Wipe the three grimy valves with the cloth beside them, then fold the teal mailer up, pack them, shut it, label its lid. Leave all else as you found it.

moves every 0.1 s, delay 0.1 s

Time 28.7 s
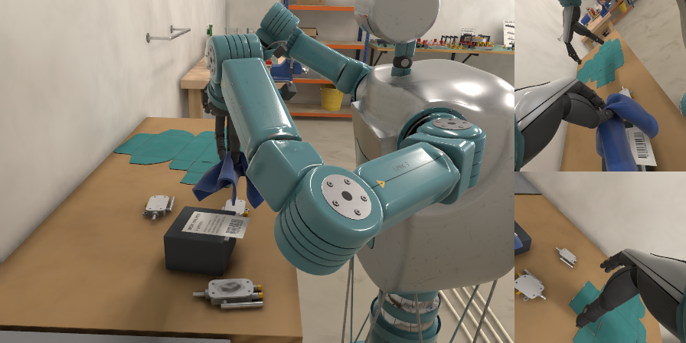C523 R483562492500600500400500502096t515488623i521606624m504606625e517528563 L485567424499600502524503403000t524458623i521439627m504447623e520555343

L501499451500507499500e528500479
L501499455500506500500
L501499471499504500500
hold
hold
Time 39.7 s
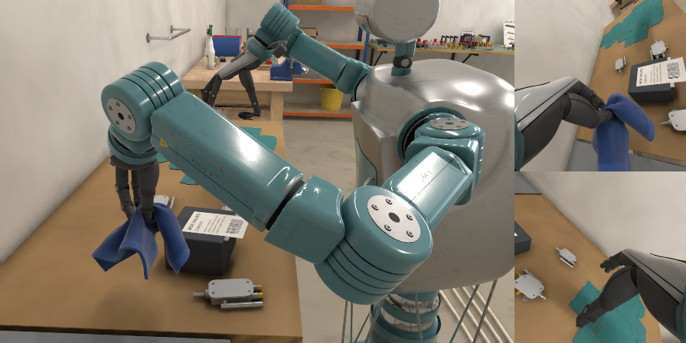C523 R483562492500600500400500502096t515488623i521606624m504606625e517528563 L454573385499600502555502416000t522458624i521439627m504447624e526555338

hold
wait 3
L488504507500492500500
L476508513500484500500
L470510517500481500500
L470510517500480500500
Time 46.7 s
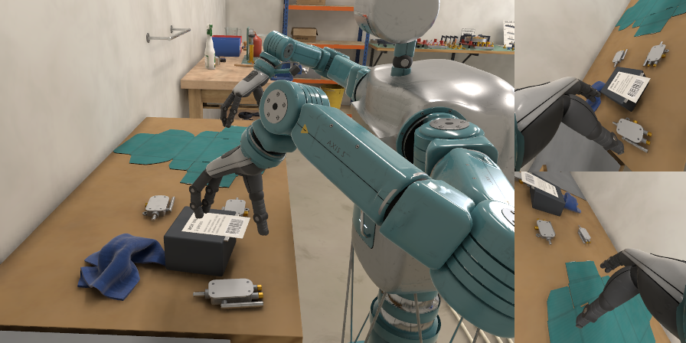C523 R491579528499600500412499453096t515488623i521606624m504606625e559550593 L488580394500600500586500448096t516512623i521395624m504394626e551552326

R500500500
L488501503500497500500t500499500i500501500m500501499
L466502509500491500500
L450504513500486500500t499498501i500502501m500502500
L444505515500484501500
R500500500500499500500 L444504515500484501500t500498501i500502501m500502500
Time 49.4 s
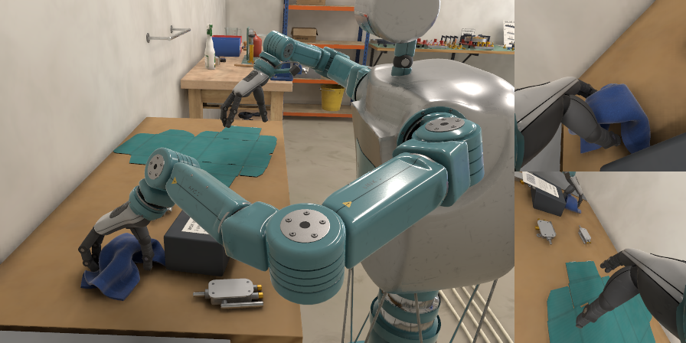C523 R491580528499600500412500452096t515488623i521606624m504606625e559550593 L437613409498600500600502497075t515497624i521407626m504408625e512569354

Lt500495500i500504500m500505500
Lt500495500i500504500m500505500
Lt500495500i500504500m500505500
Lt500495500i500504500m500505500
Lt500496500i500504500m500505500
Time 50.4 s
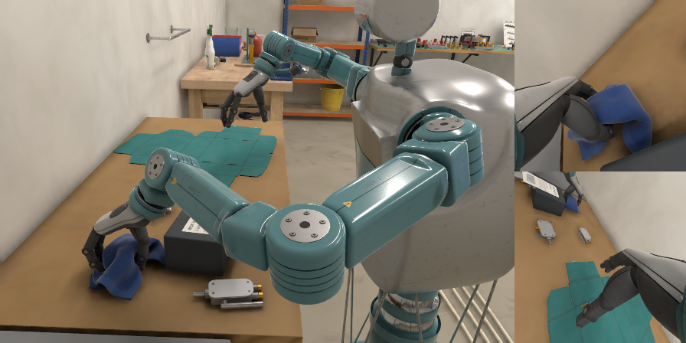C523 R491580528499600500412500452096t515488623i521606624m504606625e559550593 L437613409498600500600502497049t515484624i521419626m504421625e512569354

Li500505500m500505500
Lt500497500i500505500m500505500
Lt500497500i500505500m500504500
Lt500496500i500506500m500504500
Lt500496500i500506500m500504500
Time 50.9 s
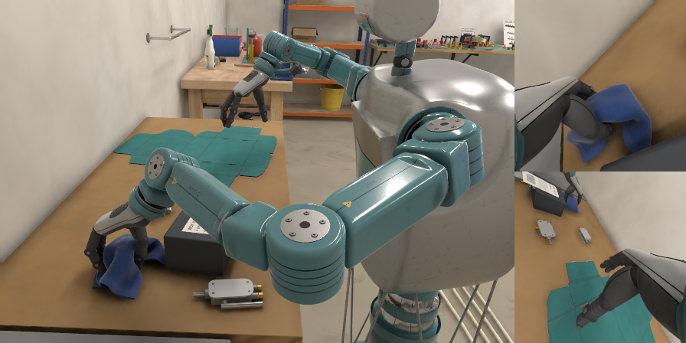C523 R491580528499600500412500452096t515488623i521606624m504606625e559550593 L437613409498600500600502497039t515480624i521426626m505428625e512569354

Lt500496500i500506500m500504500
Lt500496500i500506500m500504500
Lt500496500i500506500m500504500
Lt500496500i500506500m500504500
Lt500496500i500506500m500504500
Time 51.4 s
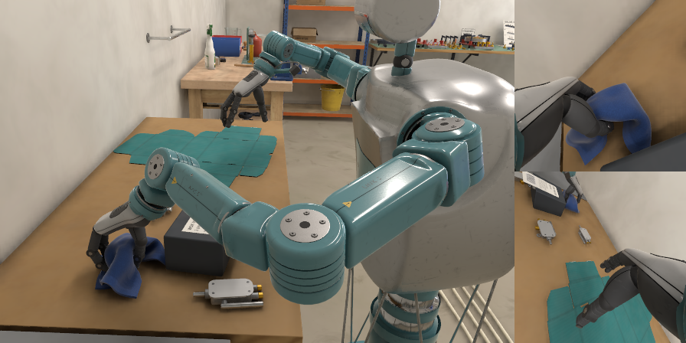C523 R491580528499600500412499452096t515488623i521606624m504606625e559550593 L437613409498600500600502497025t515474624i521436626m505434625e512569354

Lt500495500i500506500m500504500
Lt500495500i500507500m500504501
Lt500495500i500507499m500504500
Lt499495500i500507499m500505500
Lt499495500i500507500m500506500
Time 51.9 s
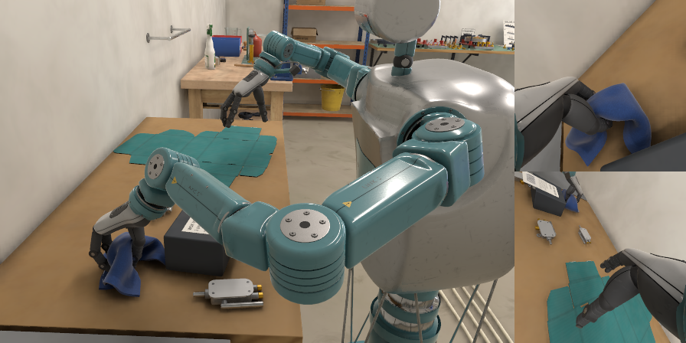C523 R491580528499600500412499452096t515488623i521606624m504606625e559550593 L437613409498600500600502497013t516469625i521444626m505439625e512569354

Lt500494500
Lt500493500i500507499m500506500
Lt500496499i500508498m500506499
Li500505498m500507499
Lm500507499
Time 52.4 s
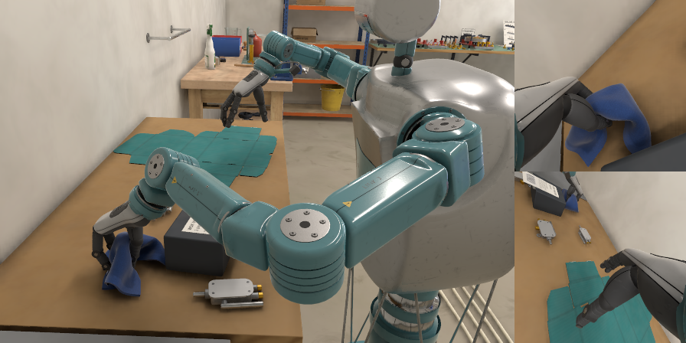C523 R491580528499600500412499452096t515488623i521606624m504606625e559550593 L437613409498600500600502497008t515469626i522448626m504445626e512569354

Li499503499m500507499
Lt501488497i499506498m500503498
Lt502476492i498515494m500506496
Lt504465486i497522490m501510494
Lt504463483i497524488m501512493
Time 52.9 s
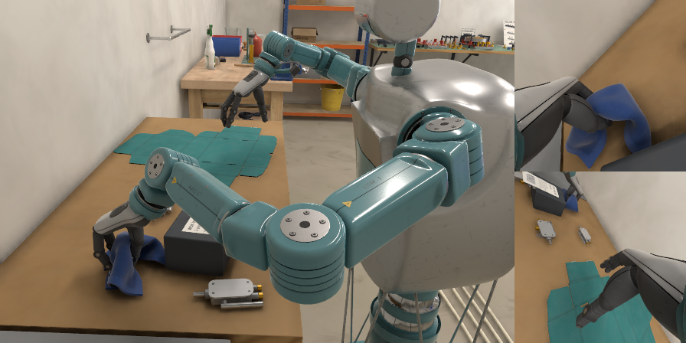C523 R491580528499600500412500452096t515488623i521606624m504606625e559550593 L437613409498600500600502497004t515467625i522449626m505447626e512569354

Lt504464484
hold
hold
L496488500
L491477501
L480479504
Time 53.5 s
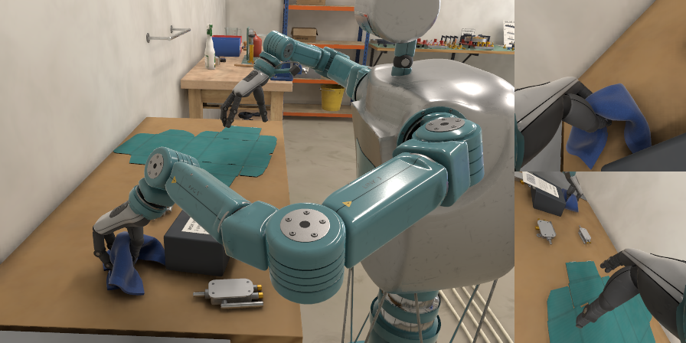C523 R491580528499600500412500452096t515488623i521606624m504606625e559550593 L436610409498600500600502497003t515467625i521449626m506448625e511567355

L471491506
L466498507
L465500506
L465499506
L466501506
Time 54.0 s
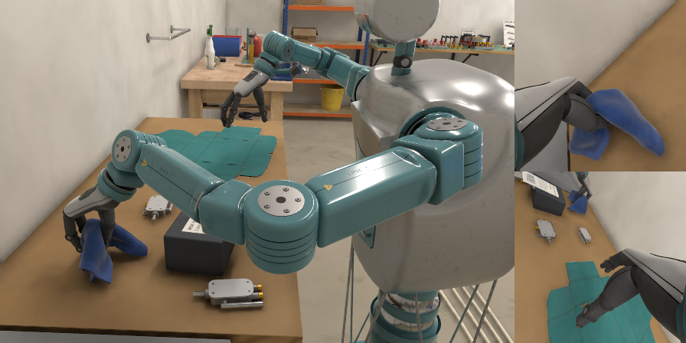C523 R491580528499600500412500452096t515488623i521606624m504606625e559550593 L420606412499600500600501497003t515467625i521449626m506448625e503565369

L471507506
L478512504
L487516502
L495516501t504465484i498522489m499511494
L499511500t502480493i499507497m498498499
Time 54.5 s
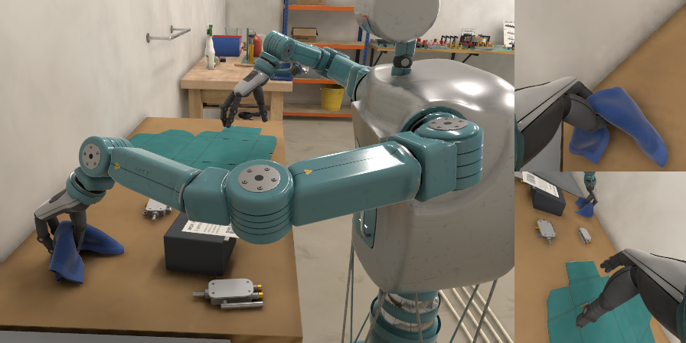C523 R491580528499600500412500452096t515488623i521606624m504606625e559550593 L409612415499600500600501497003t515467625i521449626m506448626e499566380

Lt500513501i501476503m498473502
Lt500536500i500459501m498460501
Lt500542499i500454498m499463500
Lt500531498i499462494m500473497
Lt500512498i499476493m500478495
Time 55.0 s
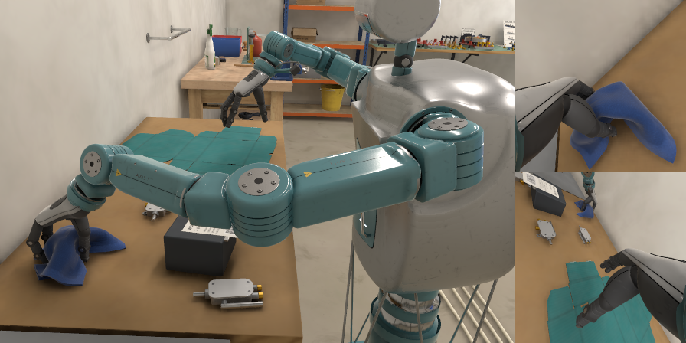C523 R491580528499600500412499452096t515488623i521606624m504606625e559550593 L409613414498600500600502497084t515503625i521402626m504407626e499567380

Li500495498m500483495
L501497500t500501500i500504502m500489497
L500485500m500503502e499489497
L500471500t500502500i500503502m500507503
L500463500m500507503
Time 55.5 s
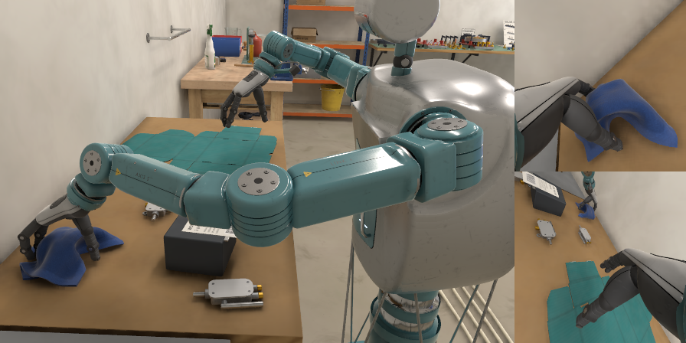C523 R491580528499600500412500452096t515488623i521606624m504606625e559550593 L409608414498600500600502497095t515507624i521399625m504395624e499563379

L500462501t500502500i501499500m500503501
L500462501
L500462500t500502500i500498500m500498501
L500462500
L500465500m500499500
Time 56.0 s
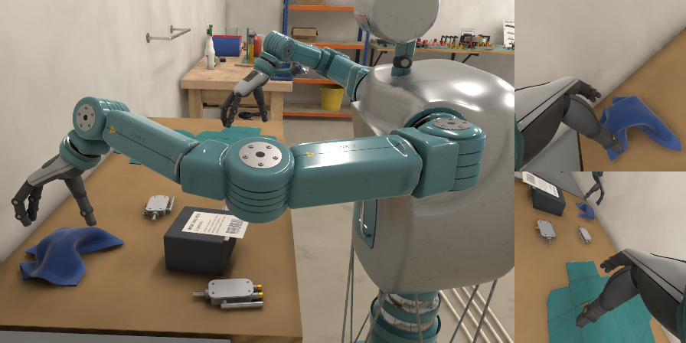C523 R491580528499600500412500452096t515488623i521606624m504606625e559550593 L409590414498600500600502497096t515510624i521396625m504397625e498554380

L500478500
hold
R500500500
hold
hold
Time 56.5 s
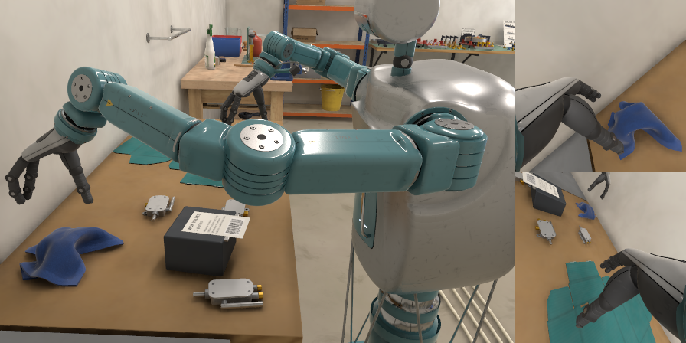C523 R491580528499600500412500452096t515488623i521606624m504606625e559550593 L409582414498600500600502497096t515510624i521398626m504396625e497551381

L521492499500502500500t500503499i500496499m500497500
L543487496500504500500e517501453
L555490489500506500500e524503444
L556497487500509499500e527506449
L555501486500511499500e530508453
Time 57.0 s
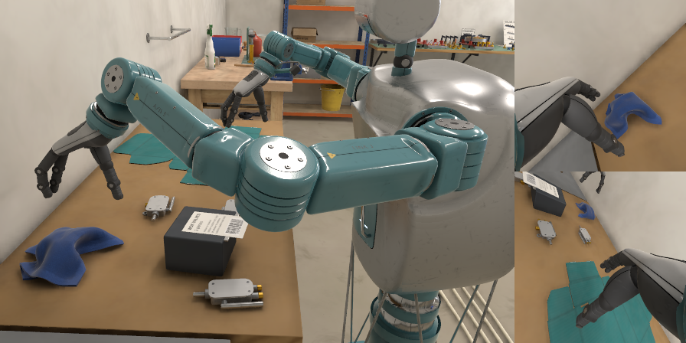C523 R491580528499600500412499452096t515488623i521606624m504606625e559550593 L428578411497600500599503489096t515513623i521395624m504394625e506553361

L556501485500512498500e532506457
L557501485500512498500e534504461
L556502486500512498500e536503464
L556501486500511498500e538501467
L556501485500511498500e542500469
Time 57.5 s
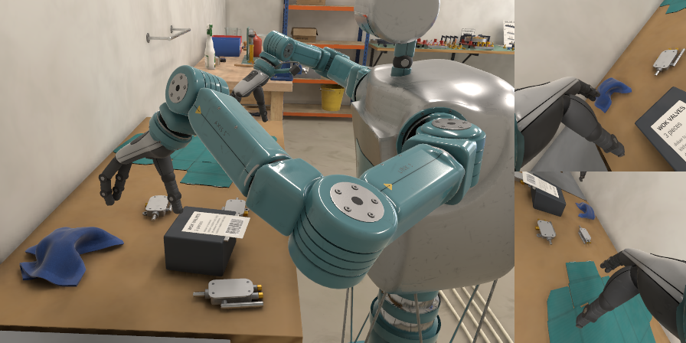C523 R491580528500600500412500452096t515488623i521606624m504606625e559550593 L460579402498600500594501467096t515513623i521394624m504394625e523555340

L556501485500512499500
L556501485500512499500
L555502486500511498500
L552501487500511498500
L534500492
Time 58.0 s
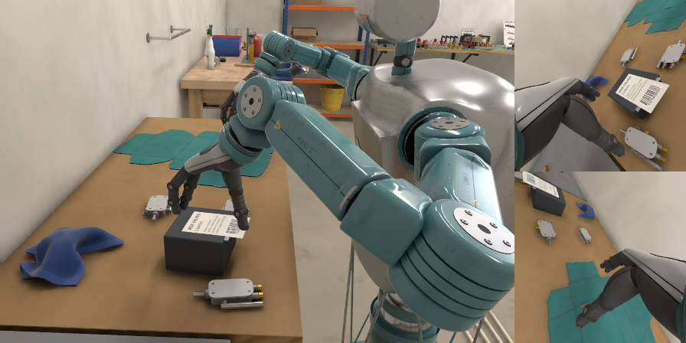C523 R491580528500600500412500452096t515488623i521606624m504606625e559549593 L485579395499600500587501450096t515513623i521394624m504394625e548553327

hold
L501501499
hold
hold
hold
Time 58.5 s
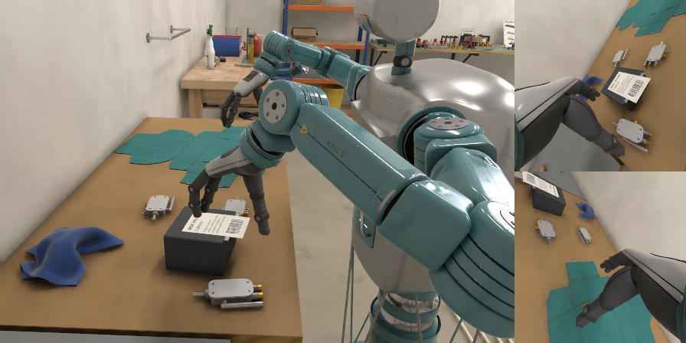C523 R491580528499600500412499452096t515488623i521606624m504606625e559549593 L488580393500600500586500448096t515513623i521394624m504394625e551552326

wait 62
R500501500
L500501500
R500501500500500499500e502494500 Le503494500
Re503489500 Le505489500
Re504487500 Le506487500
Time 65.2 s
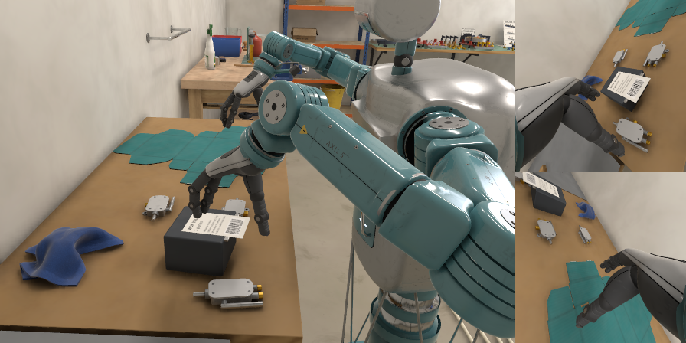C523 R491580528500600500412500452096t515488623i521606624m504606625e560547593 L488580394500600500586500448096t515513623i521394624m504394625e552550326

Re504488500 L500502500e505488500
Re505486500 Le505486500
Re505484500 Le505484500
Re504484500 L501500500500501500500e506484501
Re504483499 Le505484501
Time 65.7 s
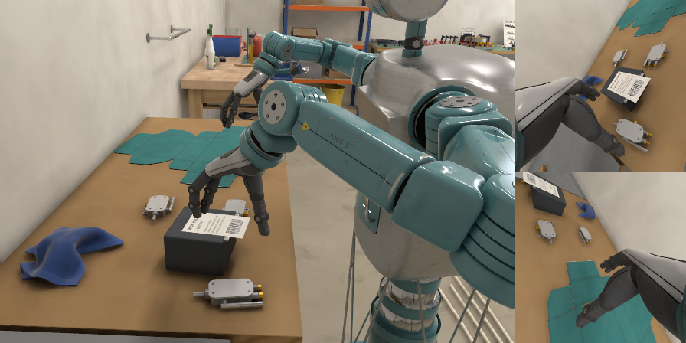C523 R491580528500600500412500452096t515488623i521606624m504606625e562540593 L488580394500600500585500448096t515513623i521394624m504394625e555543326

Re504481499 Le505482501
Re503480499 Le504482501
Re502482499 Le503483501
Re502484499 Le503485501
Re502485499 Le502485501
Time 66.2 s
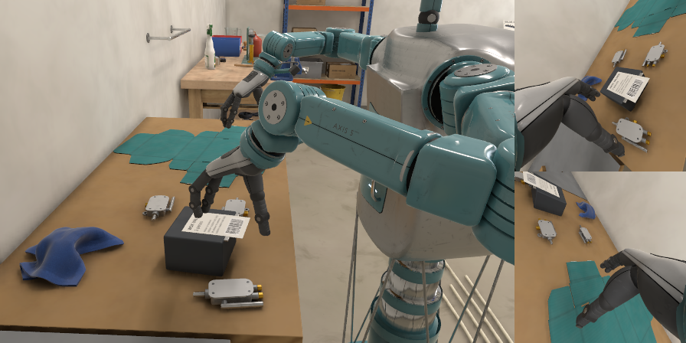C523 R491580528500600500412500452096t515488623i521606624m504606625e563530592 L488580394500600500585500448096t515513623i521394624m504394625e557534326

Re501485499 L500499500e502486501
R500500500e501488499 Le501489501
R500499500e501490499 Le501491501
Re500494499
R500499500
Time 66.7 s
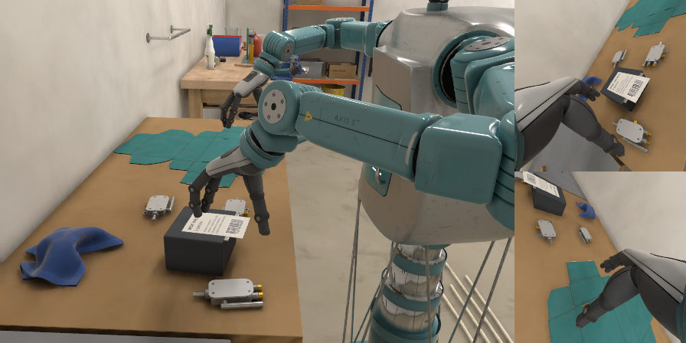C523 R491580528500600500412500452096t515488623i521606624m504606625e563524592 L488580393500600500585500448096t515513623i521394624m504394625e557528327

hold
hold
hold
hold
hold
hold
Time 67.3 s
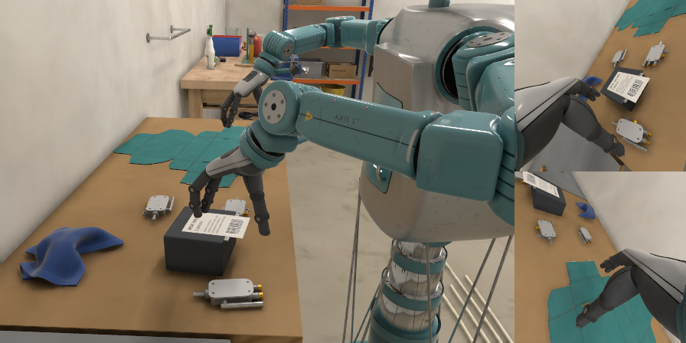C523 R491580528500600500412500452096t515488623i521606624m504606625e563524592 L488580394500600500585500448096t515513623i521394624m504394625e557529327

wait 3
B499497501
B498489504
B497480507
B496470510
B495462513
B494454516
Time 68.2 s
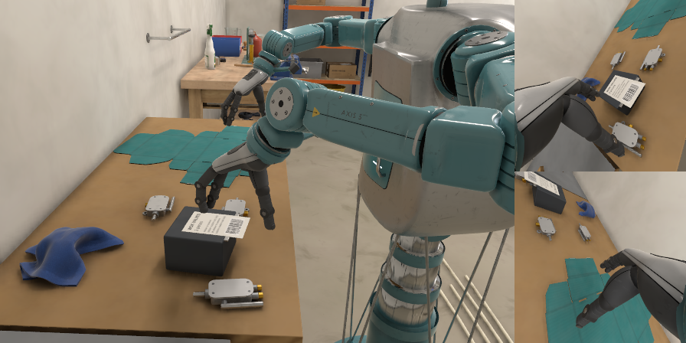C523 R491580537500600500414500449096t515488623i521606624m504606625e561524603 L492580402500600500587500450096t515513623i521394624m504394625e564529338

B493448518
B492442520
B492438522
B491434523
B491433523
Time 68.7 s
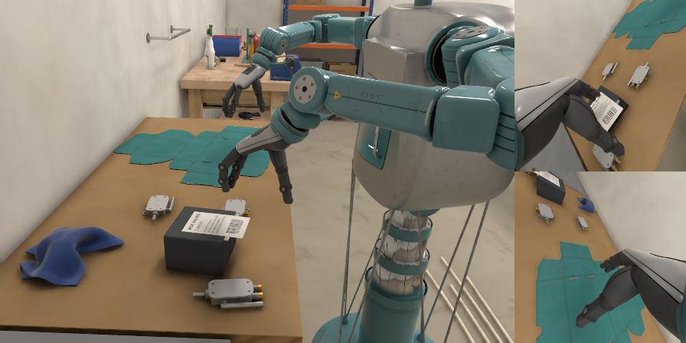C523 R490579559500600500418500443096t515488623i521606624m504606625e554524632 L500580424500600500590500456096t515513623i521394624m504394625e578528368

B491432523
B492433523
B492436523
B492440521
B492444519
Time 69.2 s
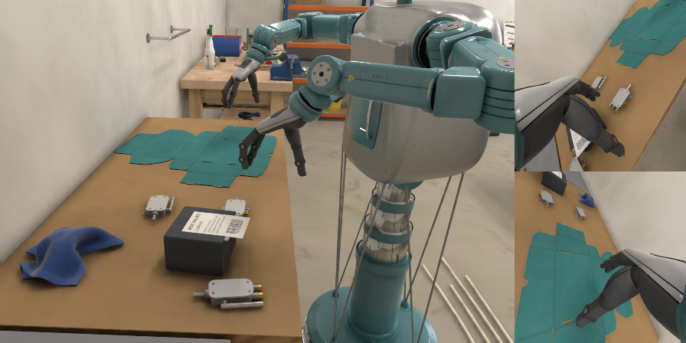C523 R486580588500600500423500436096t515488623i521606624m504606625e544524664 L509580455500600500594500465096t515513623i521394624m504394625e590529403

B493450517
B494458515
B495466512
B497474509
B498483506
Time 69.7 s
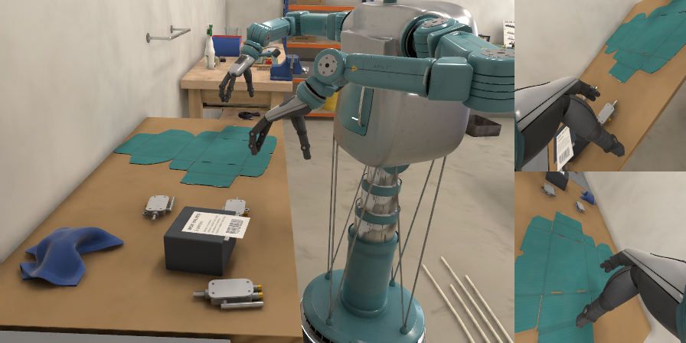C523 R483580604500600500427500432096t515488623i521606624m504606625e537524683 L513579472500600500595500470096t515513623i521394624m504394625e596529425

B499492503
hold
hold
hold
hold
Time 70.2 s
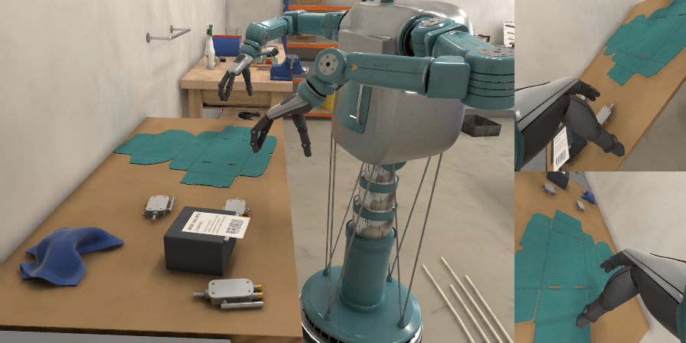C523 R482579605500600500427500432096t515488623i521606624m504606625e536524684 L513580473500600500596500471096t515513623i521394624m504394625e597529426

hold
hold
hold
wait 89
R499503508500507499500 L483503511500500499500
R498507515501514499500 L465506522500501498500
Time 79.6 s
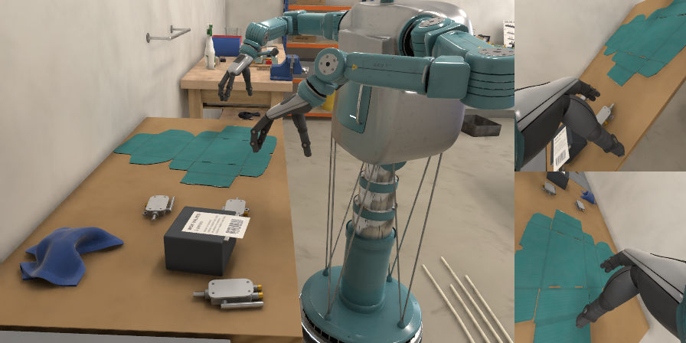C523 R482580606501600500425500434096t515488623i521606624m504606625e536524685 L511580475500600500596500471096t515513623i521394624m504394625e594530427

R497509519501517498500 L455508528499501498500
R497509520501518498500 L455508527499501499500
R498508520501518498500 L457508527499501499500
R498508519501517498500 L458508527499501499500
R497508519501517498500 L457507528499501499500
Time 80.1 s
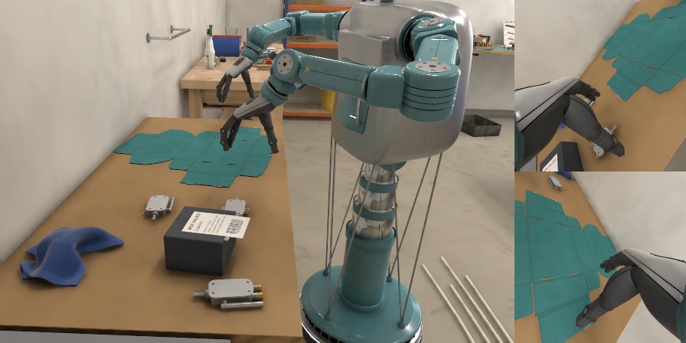C523 R481584616504600501408504461096t515488623i521606624m504606625e541525687 L488584490504600499595496469096t515513623i521394624m504394625e566537437

R497508519501517499500 L457507527499501498500e455503529
R498508518501517499500 L457507527
R498510517501517498500 L457508527500501499500
R497512515501518498500 L458512526500502499500
R496515513501516498500 L460517524499502499500
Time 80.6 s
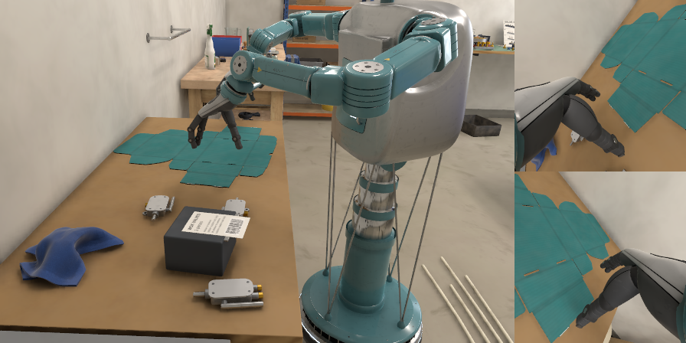C523 R480589625508600500401508491096t515488623i521606624m504606625e542526687 L467589505508600498594492467096t515513623i521394624m504394625e544540455

R496526511500510499500 L470528517
R495536509 L481537510
R496537506 L490538503
R497531502 L495531500
R499518500 L498519500
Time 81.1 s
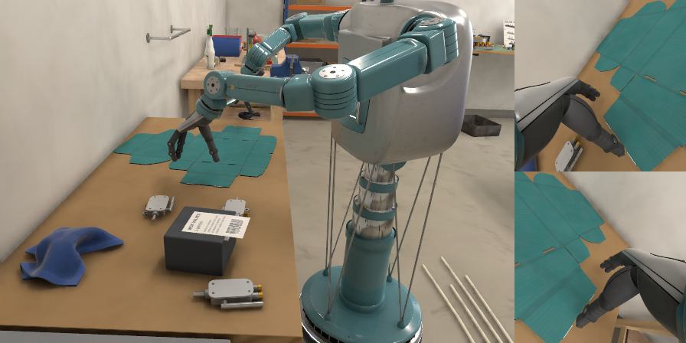C523 R478604629509600500400509500096t515488623i521606624m504606625e539530686 L457603510509600497594491466096t515513623i521394624m504394625e538547468

hold
R500500500
hold
hold
hold
hold
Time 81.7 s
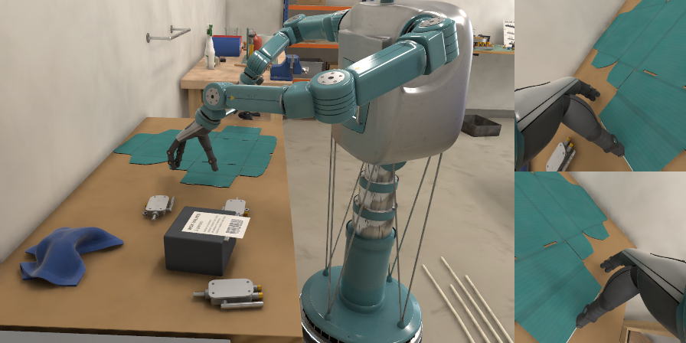C523 R478607629509600500400509500096t515488623i521606624m504606625e539530686 L457607510508600497594491466096t515513623i521394624m504394625e538548468

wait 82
R500504500 L500504499
R500508500501500500500 L501508499
R501511500 L501511500
R501511500 L501511500e500502501
R501510500 L501511499e500501501
R502509499 L502509498
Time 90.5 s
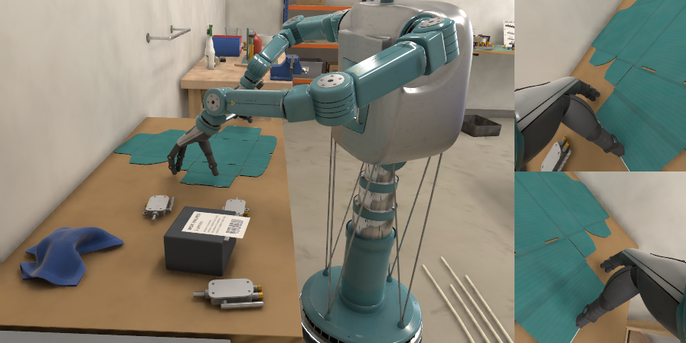C523 R478611629509600501400509500096t515488623i521606624m504606625e537532685 L457611510508600497594491466096t515513623i521394624m504394625e539549469

R507506498 L508507498
R512502498 L513503498
R514500499500499500500 L518501498500499499500
R511500500500498500500 L521501499500498499500
R509501501500497500500 L522501500500497499500m500501500
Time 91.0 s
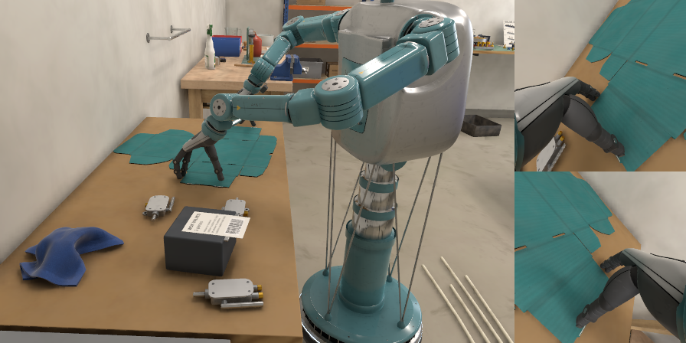C523 R483613628508600501400508499096t515488623i521606624m504607625e539532686 L463613509508600497594491467096t515513623i521394624m504393625e543550463

R509500501500497500500 L522501500500497499500
R510500501500497499500 L522501500500497499500m500502500
R509500501500497499500 L522501500500497499500i501501500m500502501
R509501501500497500500 L521501499500497500500
R509501501500497500500 L520501499500497500500
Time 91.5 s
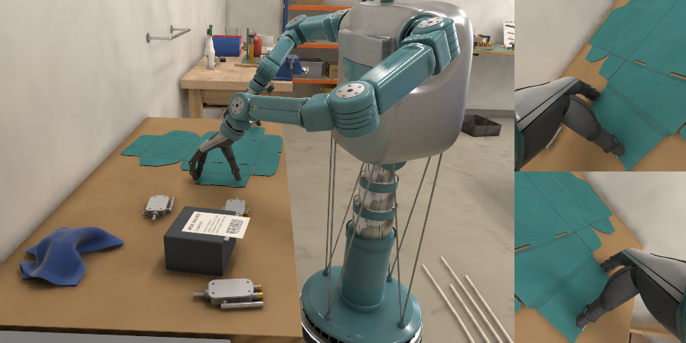C523 R488613629508600501401508493096t515488623i521606624m504607625e542531687 L475613508508600497596492473096t515513623i521394624m504393625e549552456

R508500501500497500500 L520501500500497499500
R507500501500497499500i500499500 L520501500m501503500
R507501501500497499500m500499500 L519501500500498499500
R507501501500497500500 L519501501500497499500e509499492
R508501500500497500500 L520501501500497499500m500502501
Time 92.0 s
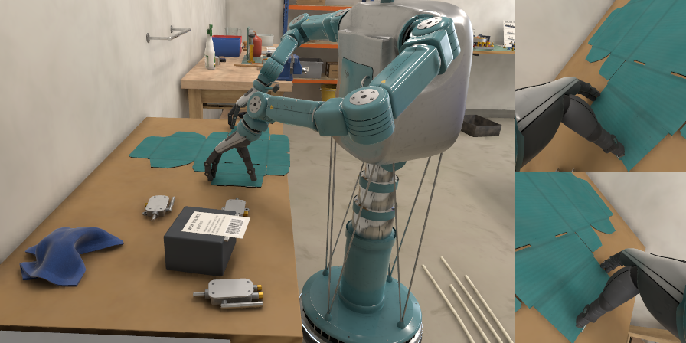C523 R492613629508600501401508488096t515488623i521606624m504607625e545530689 L485613508508600498597492477096t515513623i522395624m505394625e555553451

R506498500 L518499501500497499500i499500500
R500488500 L507489500
R493477501500499500500 L496477500
R496470500 L495469500m500499500
R502468500 L501468500
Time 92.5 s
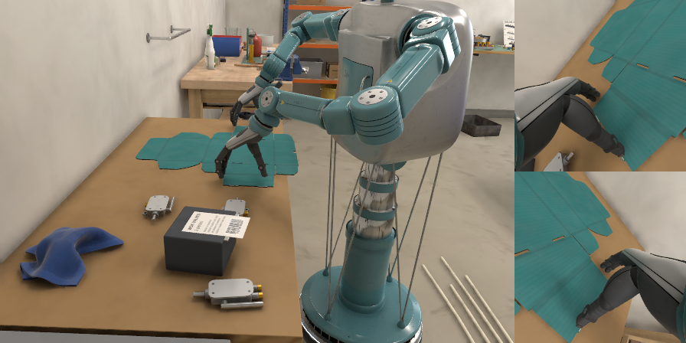C523 R492607630508600502401508485096t515488623i521606624m504606625e548527690 L488607508508600498598491480096t515513623i521394624m504395626e556550448

R505467500 L505467500m500498499
R505469500 L506469500
R504481500 L504480500
hold
R500500500
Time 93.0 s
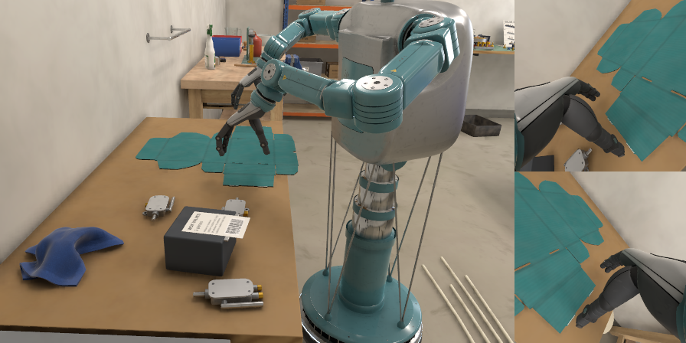C523 R494593629508600502401508485096t515488623i521606624m504606625e553523692 L491593508509600498598491480096t515513623i521395624m504393625e556545446

hold
hold
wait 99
Ri500498501
Rt511507502i500503499m500502500
Rt542532499i502514494m500513498
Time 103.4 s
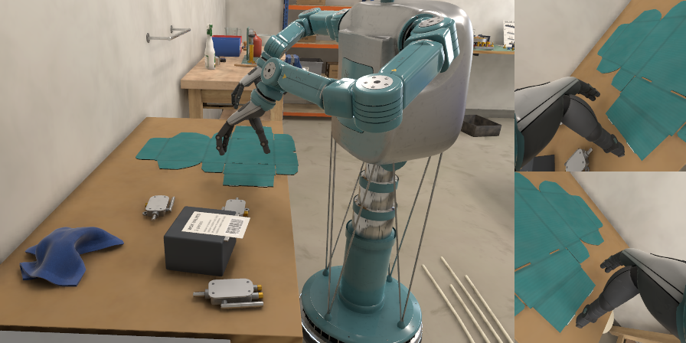C523 R494593629508600502401508485096t521491624i521606624m504607625e553523692 L491593508509600498598491480096t515513623i521395624m504393625e556545446

Rt559563483i504529482m500525494
Rt547586463i505533475m500538483
Rt504588452i504525478m500533480
Rt481561463i502514487
Rt477531482i501506493m501509491
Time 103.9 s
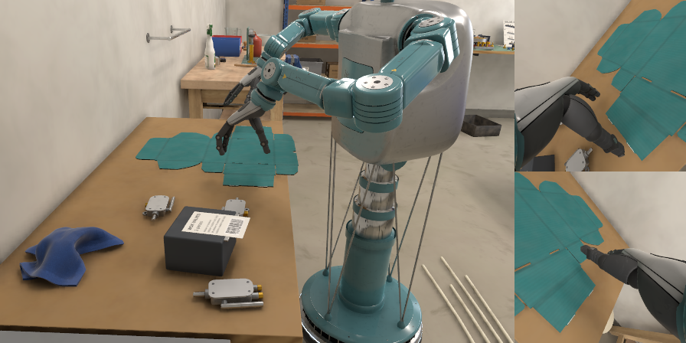C523 R494593629508600502401508485037t568593581i526640601m504650606e553523692 L491593508509600498598491480096t515513623i521395624m504393625e556545446

Rt492508494i501504495
Rt495503499
Rt497501501i500501499m500501499
hold
Rt499501500
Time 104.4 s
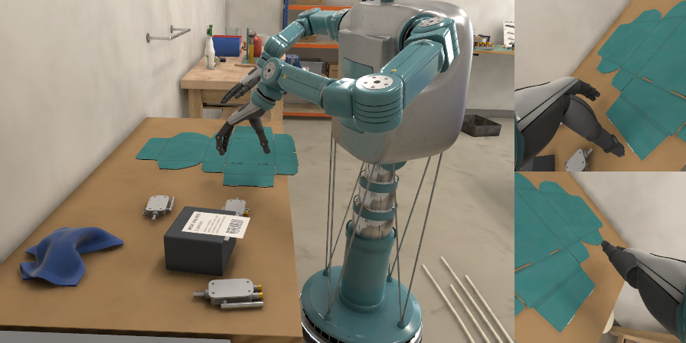C523 R494593629508600502401508485030t556603575i527644597m505653602e553523692 L491593508509600498598491480096t515513623i521395624m504393625e556545446

hold
Rt501500499
Rt499501500
R498501502499498501500t499500500 L503500506500502500500
R493506507497491504500 L510500519501507501500e497500502
R487511511496485506500 L516501531501511502500e495502504
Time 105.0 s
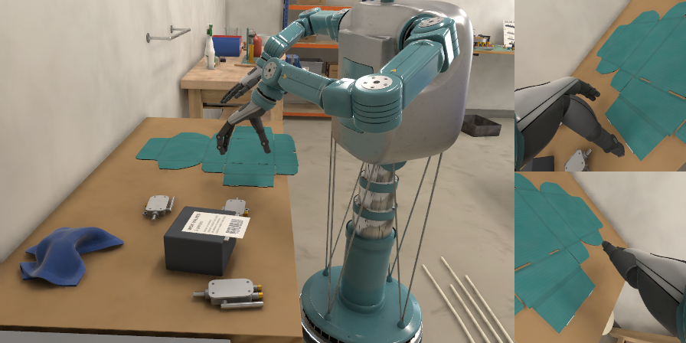C523 R492595631505600500403505477030t555604575i527644597m505653602e555523692 L493594513508600498596492474096t515513623i521395624m504393625e555545447

R483513513495483507500 L519501536501513502500e493504507
R481514514495482507500 L520501537502514502500
R480515514495482507500 L520501537502514502500
R482513513495484507500 L518501534501513502500
R485510511495486506500 L515501528501510501500
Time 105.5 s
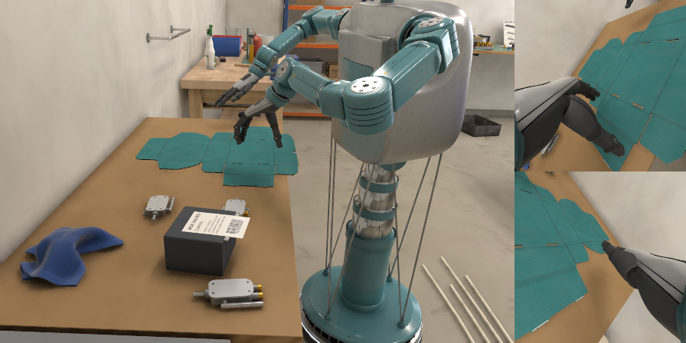C523 R483602638494599491414490449030t555604574i527644597m505653602e557522693 L503594531504600499587496451096t515513623i521395624m504393625e551548451

R487508509496488505500 L512500523501508501500
R489508508497490504500 L511500520501508501500
R490508508498491504500 L511501520501508501500
R490508508498491504500 L511501519501507501500
R491507507497490504500 L510501519501507501500
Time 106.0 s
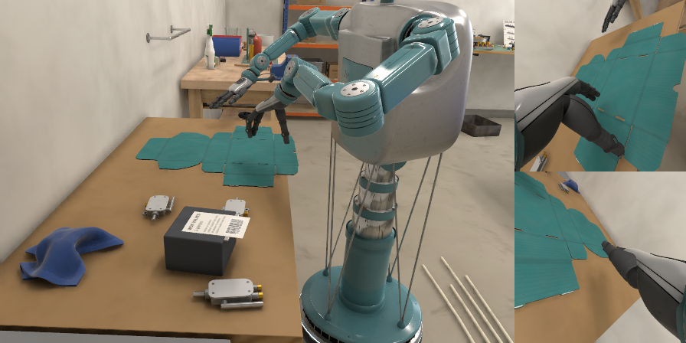C523 R477606642490598485424482437030t555604574i527644597m505653602e554525692 L509594541502600500581499441096t515513623i521395624m504393625e548551456

R491506507497490504500 L510501518501507501500
R492505505498492504500 L509500516501506501500
R493505504498494503500 L507500513500505501500
R494505503498494503500 L506500511500504501500
R494504504498494503500 L505500511500504500500e495498505
